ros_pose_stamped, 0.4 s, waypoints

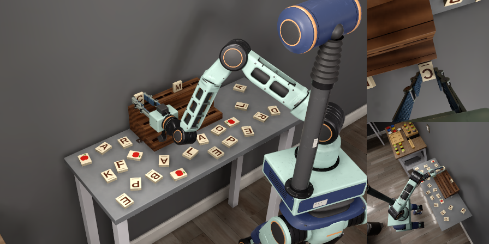R 547 473 163, 95 30 -1, -30 95 0, 39. Base. Camera -923 831 1245, 74 -27 -62, -34 -94 0
pose: {position: {x: 0.5468, y: 0.4730, z: 0.1628}, orientation: {x: -0.109, y: 0.702, z: 0.109, w: 0.695}}
gripper: {position: 0.0386}
base: {forward: 0.0000, left: 0.0000, turn_left: 0.000}

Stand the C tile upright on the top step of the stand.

pose: {position: {x: 0.5463, y: 0.4734, z: 0.1541}, orientation: {x: -0.111, y: 0.701, z: 0.110, w: 0.696}}
gripper: {position: 0.0297}
